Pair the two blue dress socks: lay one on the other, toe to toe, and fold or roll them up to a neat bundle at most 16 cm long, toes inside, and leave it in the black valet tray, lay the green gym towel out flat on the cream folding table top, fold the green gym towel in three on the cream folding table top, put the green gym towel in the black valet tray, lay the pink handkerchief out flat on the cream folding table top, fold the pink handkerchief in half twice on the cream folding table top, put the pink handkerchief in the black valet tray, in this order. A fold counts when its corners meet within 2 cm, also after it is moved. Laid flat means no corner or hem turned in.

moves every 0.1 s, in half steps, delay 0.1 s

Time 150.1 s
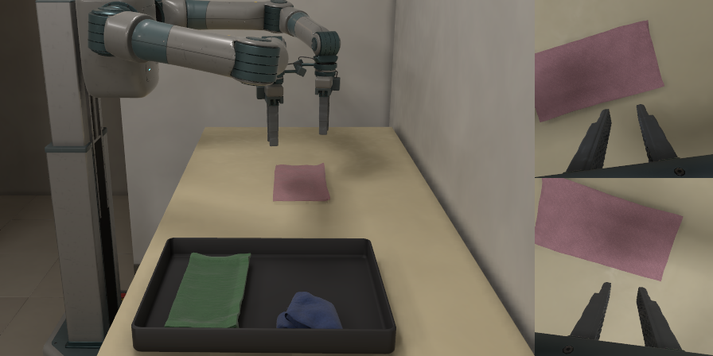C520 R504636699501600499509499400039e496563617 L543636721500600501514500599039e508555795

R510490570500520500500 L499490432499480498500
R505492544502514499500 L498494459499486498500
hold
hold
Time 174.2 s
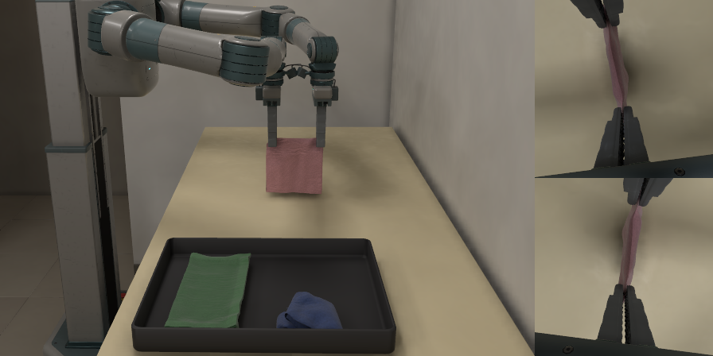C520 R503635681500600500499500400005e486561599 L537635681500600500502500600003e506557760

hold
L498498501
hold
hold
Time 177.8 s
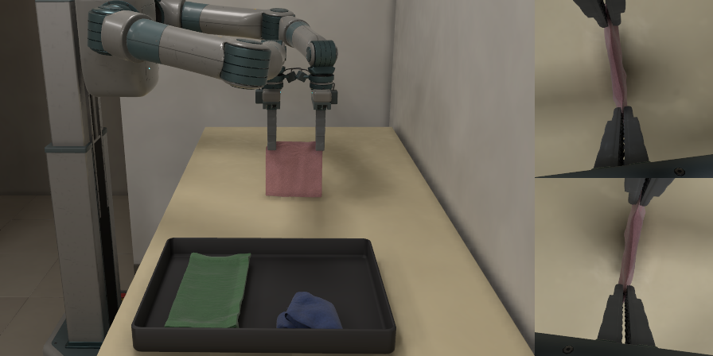C520 R503639687500600499499499400005e490565605 L537639686500600498501502600003e507561767

R499528604491500498500 L499526604492500500500e506518615
R500528608489500499500 L499528611490500501500e502518620
R499536611485500500500 L499538611486500502500
R500548608482500501500 L498550609482500501500
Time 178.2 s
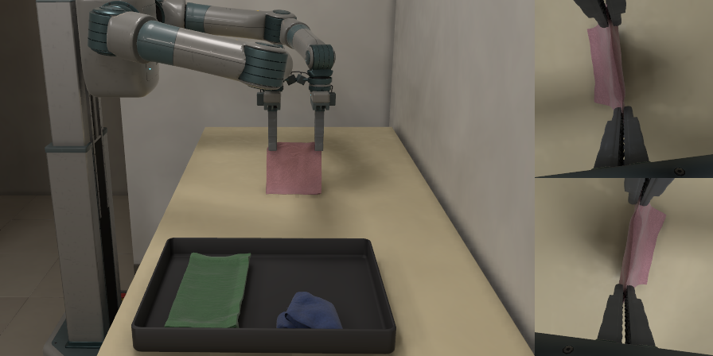C520 R503644703500600494499494400005e497568620 L537644702500600493500507600003e508562783

R500564602475500501500 L498564601475500501500
R500574594473500500500 L500574594469500501500
R499578582470500498500 L499580582467500501500
R500576571470500498500 L498578573469500501500
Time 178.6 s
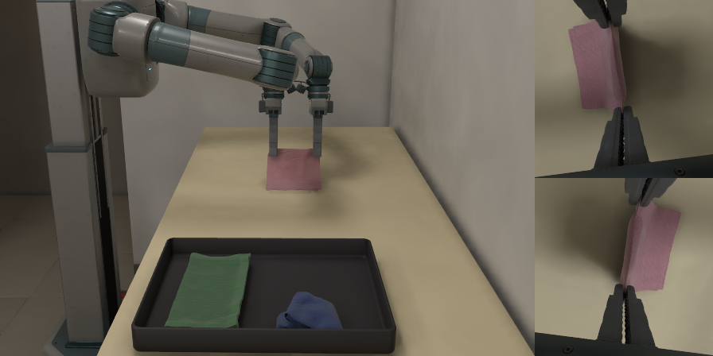C520 R504657721498597477499477403004e504575654 L537657721499597476500524597003e502574812

R500566558475500499500 L498566559475500499500e455558582
R499554546479500500500 L499552548479500500500e462544563
R499536532487500498500 L499534532485500500500
R498522521491498498500 L500522521492500500500
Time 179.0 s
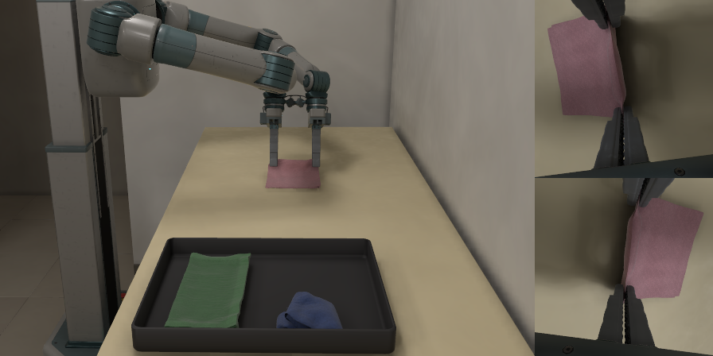C520 R504667731498593463498463407004e502581673 L537667730499593463500537593003e495583825

L498510509496500499500
hold
hold
hold
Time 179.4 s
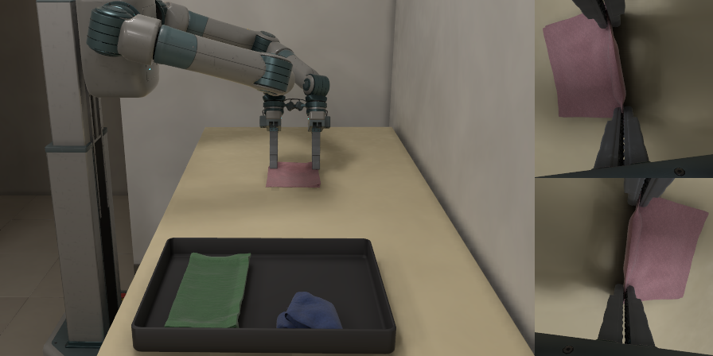C520 R504668732499592462499462408004e501582676 L537668731499592461500539592003e493584826

hold
hold
R497498497
L499498496
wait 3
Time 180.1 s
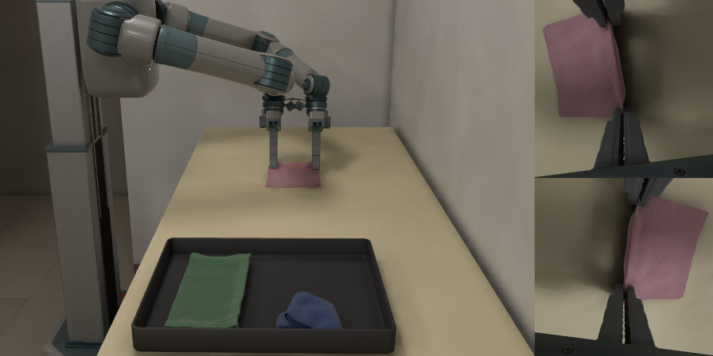C520 R504668732499592462499462408004e501582676 L538668731499592461500539592003e493584826

hold
R499498498500502500526 L498498499500500500527
hold
hold
hold
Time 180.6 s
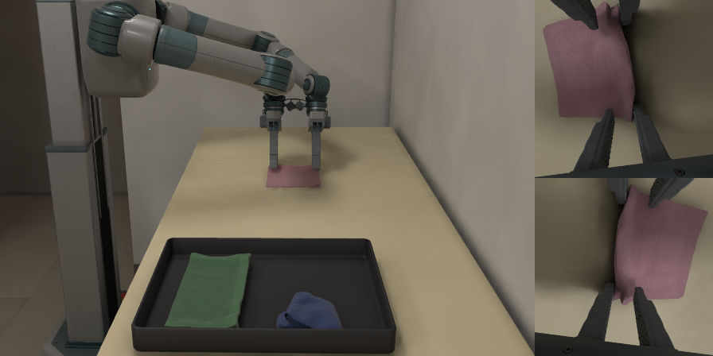C520 R504668732499592462498462408030e501582676 L537668731499592461500539592030e493584826

R498498501 L498498501
R497498505502498499500 L497496505502500499500
R498498513506498498500 L498496513504500499500
R498498523508500500500 L498494523508500500500
R499496532512500499500 L499494534512500499500
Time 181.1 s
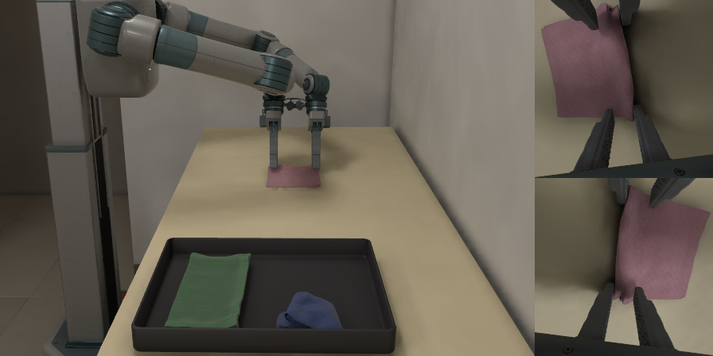C520 R504668734499593464499464407030e501582676 L537668733499593463500537593030e493583827

R499492540515500500500 L499490540516500499500
R500482542520500498500 L498484542521500500500
R499470540525500499500 L499470538525500499500
R500452527529500500500 L500452527529500500500
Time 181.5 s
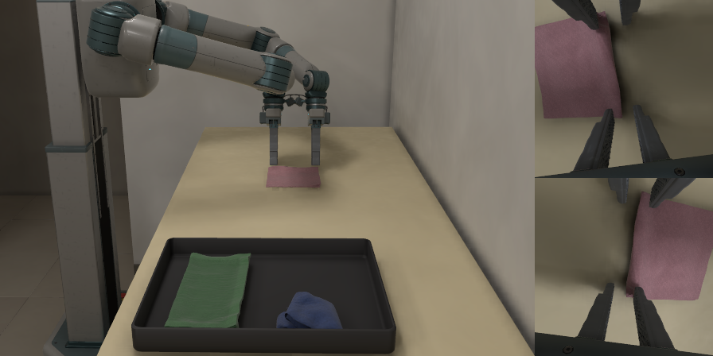C520 R504666741500596474498474404030e502581676 L538666740499596473500527596030e494579828

R499434511533500499500 L499432511533500499500e534436459
R495418489531500499500 L500418487533500499500e542426438
R491408463527502500500 L502408464529502500500
R490408445521502500500 L505406444523502500500
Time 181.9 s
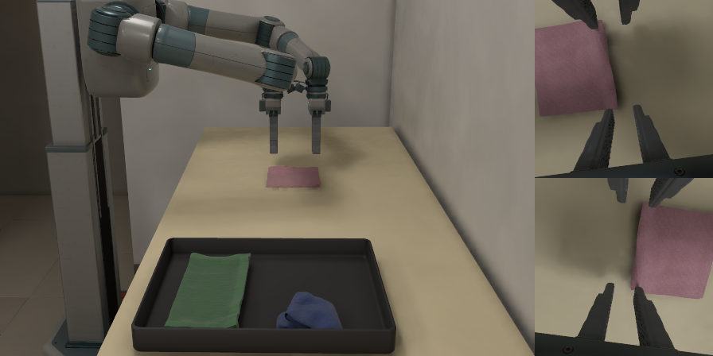C520 R504654741500600491498491400030e504576662 L538654740500600491501509600030e500567820

R489414434516502499500 L504412436516502499500
R488430439511502501500 L504428441512502499500
R491448455506500500500 L501446454
R494468473502500501500 L502466470504502501500
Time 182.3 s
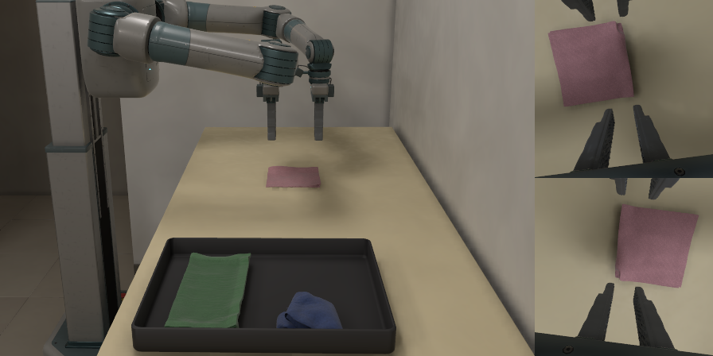C520 R502641731500600500497500400030e504570647 L539641730501600499502501600030e505559808

R496482487
L499494496
R498498499
hold
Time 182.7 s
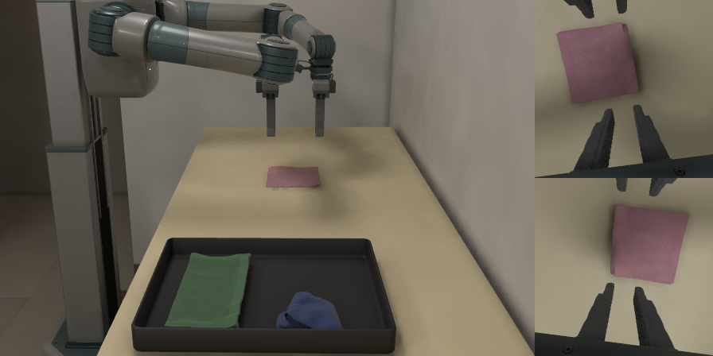C520 R502639729500600500497500400030e504569644 L539639728500600500503500600030e506558805

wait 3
R498500501
hold
hold
R497510503500500500510 L497510503500498500510
R498526507 L493526506
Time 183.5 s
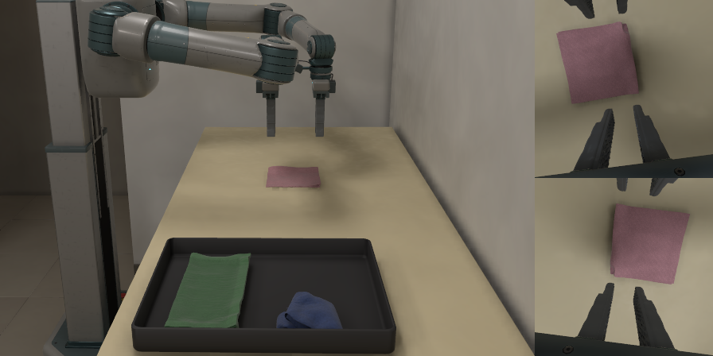C520 R502640729500600500497500400030e504569645 L539639728500600500502500600039e506558805

R500556513500498500500 L489556514500496500500
R503580516502496499500 L485580519
R502598520502494499500 L482598524499496498500e490554515
R501604518 L483604526499496498500
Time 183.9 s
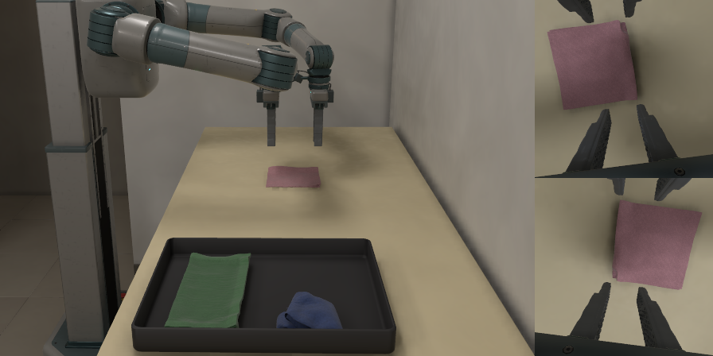C520 R502652732500600500499500400040e503577647 L538651731500600500500500600040e504565807

R501594516499496498500 L485596521499496498500
R500582513 L488582516500496500500
R500562508501498498500 L492562509
R499550502 L497548503
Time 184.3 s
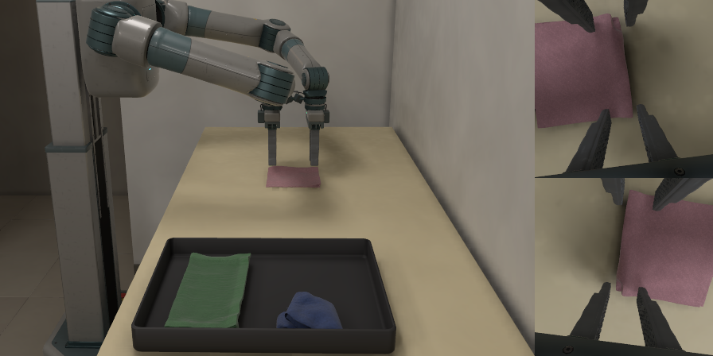C520 R503667734500600500501500400040e501585651 L536666735500600500498500600040e503574809

R500532500 L498534499
R499522498 L498520499
L498510501
hold
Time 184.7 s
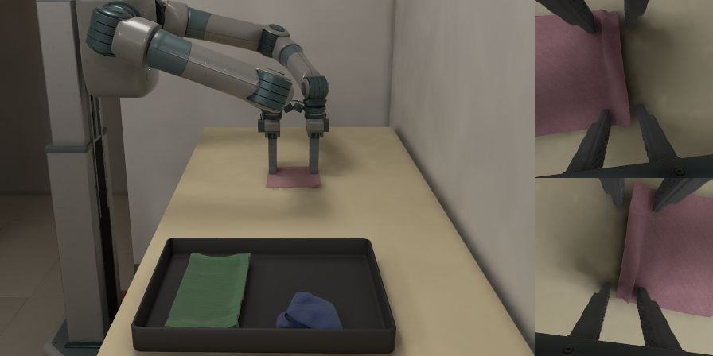C520 R503671734500600500501500400040e500588651 L536671734500600500498500600040e502577808

hold
R498502499
hold
R498502499500500500492 L498502501500500500492
hold
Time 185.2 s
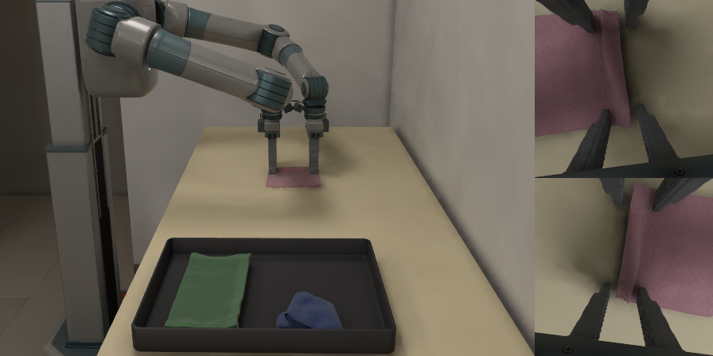C520 R503671734500600500501500400032e500588651 L536671734500600499498501600031e502577808

R498502501500500500492 L498502501502500499492
hold
R498502501502500499492 L498502501502500499492
hold
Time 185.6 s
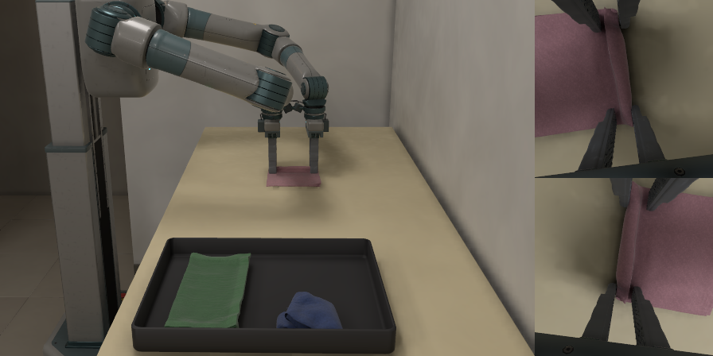C520 R503671734500600500501500400017e500588651 L536671734501600500498500600016e502577808

R496502501502500501493 L496502501500500500493
hold
R498502501501500502495 L496502501500500500495
R498502499500500500500
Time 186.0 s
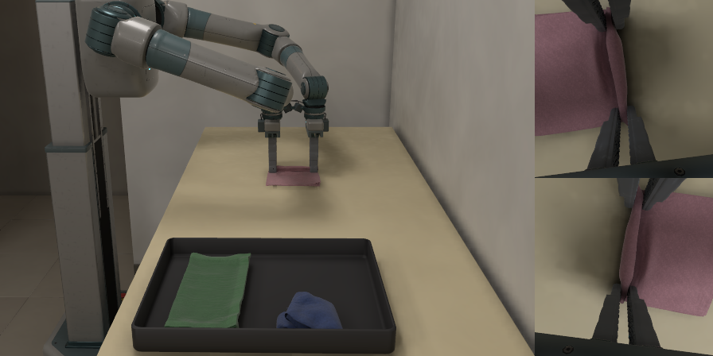C520 R503671734500600501501501400006e500588651 L536671734501600500498501600009e502577808

R498504499
hold
L498504501500500500497
L498504501500500500497
L498504501501500502497
hold
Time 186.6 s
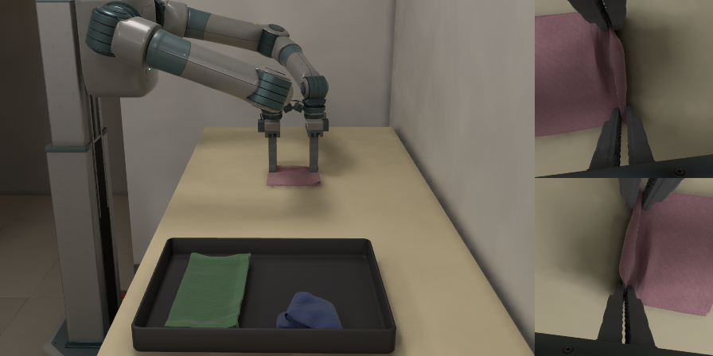C520 R503671734501600500501500400004e500588651 L536671734501600499498501600009e502577809

L498504499502500499497
hold
hold
hold
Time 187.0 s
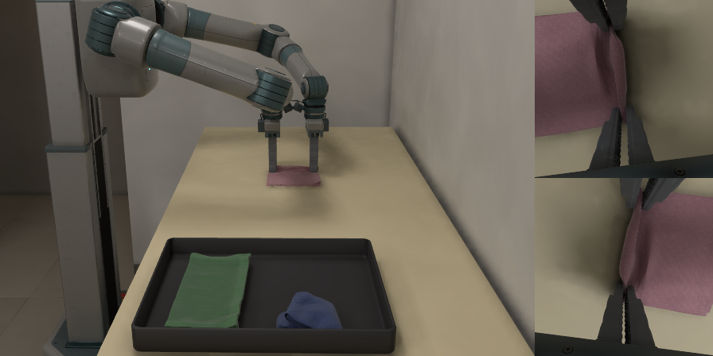C520 R503671734501600500501500400004e500588651 L536671734501600500498500600009e502577808

hold
L498502501
R496500499 L498500501
R498496499 L498498501
R497490497 L498490499
R496480495 L497482497
R496464493 L498466492
R496450487 L497454488
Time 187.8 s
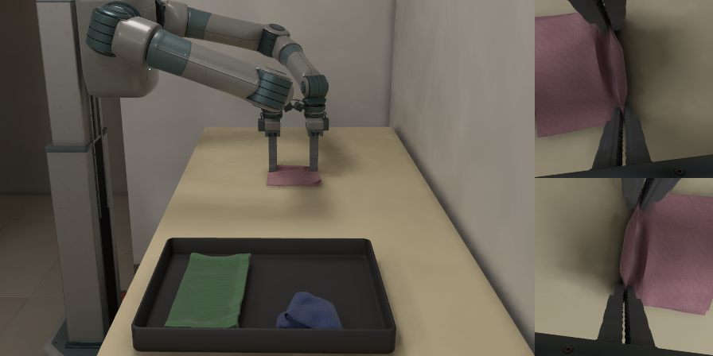C520 R503669734500600500501500400004e500586650 L536669734501600500498500600004e502575808

R496436480 L498436480500500500500e512462484
R497426474 L498424471
R497416468 L498414463
R496408457 L498406457
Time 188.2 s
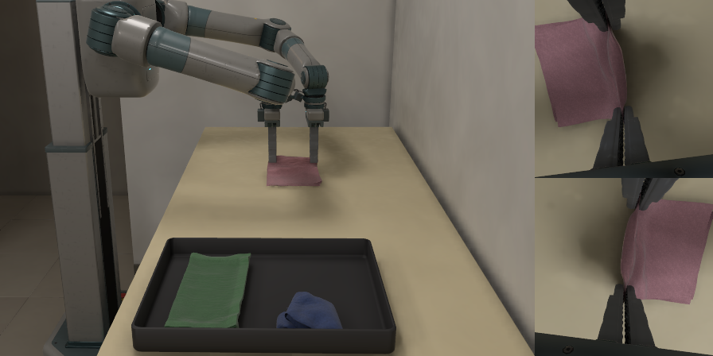C520 R503659731501600501501501400004e502579646 L536659731501600500498500600004e504568807

R498398449 L498398449500502500500
R496392443500502500500 L498390442
R497386438 L498386436
R496386435 L496386435e514434440
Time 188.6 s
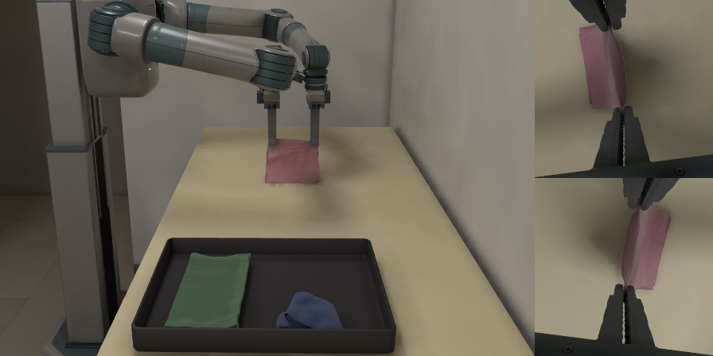C520 R503642722501600501501501400004e502568636 L536642722501600500499500600004e507559800

R497392438499502502500 L496392437500502500500
R495404445 L496402443
R497426459 L498426459
R497450474 L499450473
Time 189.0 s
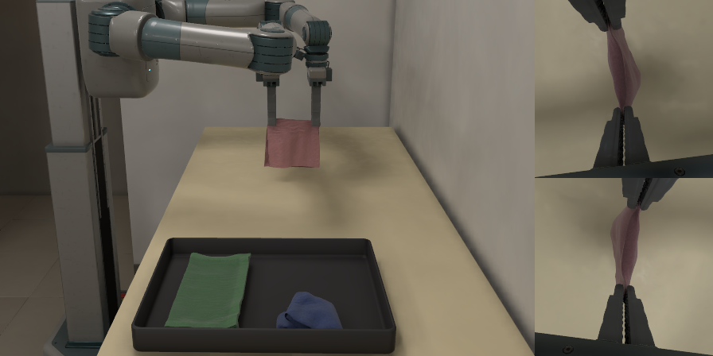C520 R503624712500600501500501400004e501557626 L535624712501600500500500600004e508549792

R497474488 L498474486
R497488497
L498496501
hold
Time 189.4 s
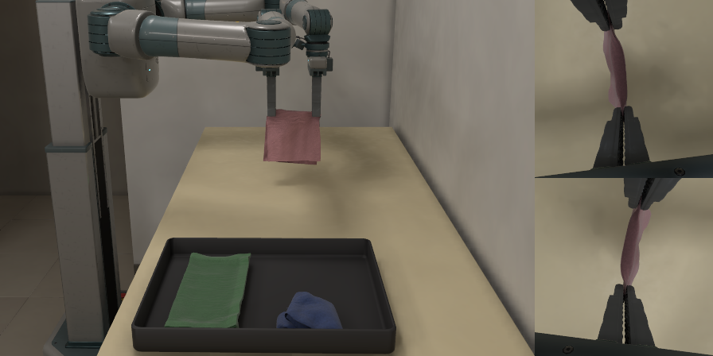C520 R503619710500600501500501400004e500555625 L535619709500600500500500600004e508547790

hold
hold
hold
L499498502
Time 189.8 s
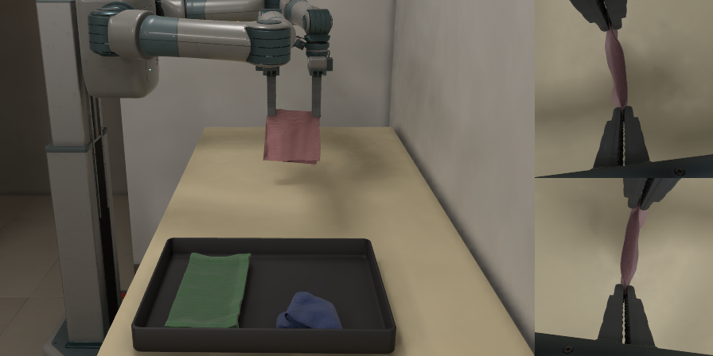C520 R503619709500600500500500400004e500555625 L535619709500600500500500600004e508547790

R497498503
hold
L499498502
hold
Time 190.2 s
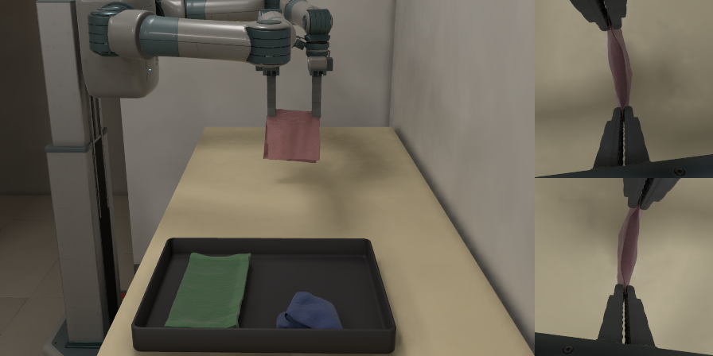C520 R503619710500600500500500400004e500555625 L535619709500600500500500600004e508547790

hold
hold
hold
hold
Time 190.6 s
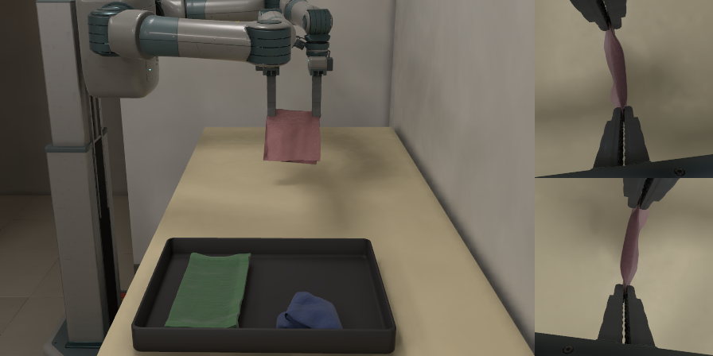C520 R503619710500600500500500400004e500555625 L535619709500600500500500600004e508547790

hold
hold
hold
hold
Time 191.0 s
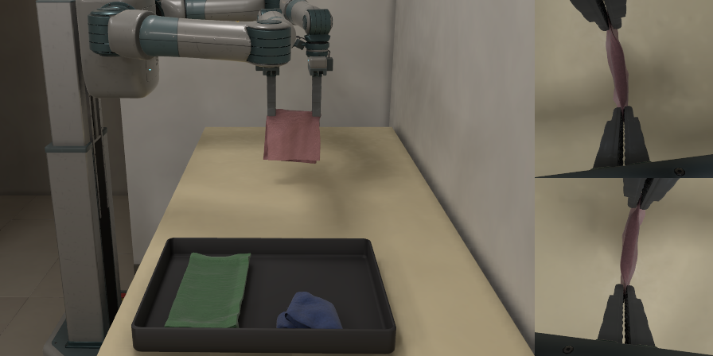C520 R503619710500600500500500400004e500555625 L535619709500600500500500600004e508547790

hold
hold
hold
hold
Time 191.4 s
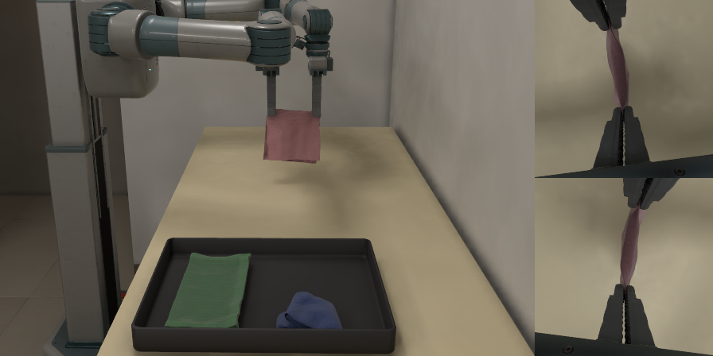C520 R503619710500600500500500400004e500555625 L535619709500600500500500600004e508547790

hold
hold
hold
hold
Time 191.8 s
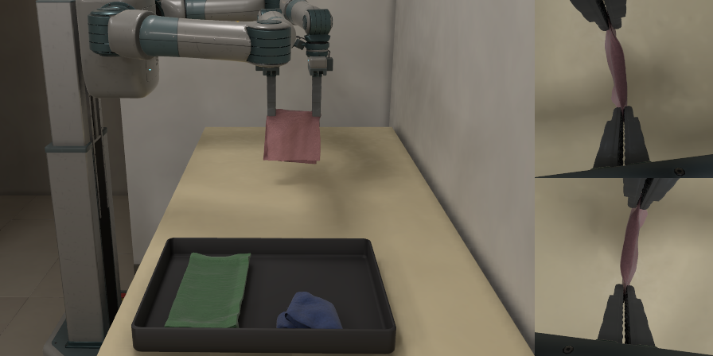C520 R503619710500600500500500400004e500555625 L535619709500600500500500600004e508547790

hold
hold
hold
B501495496
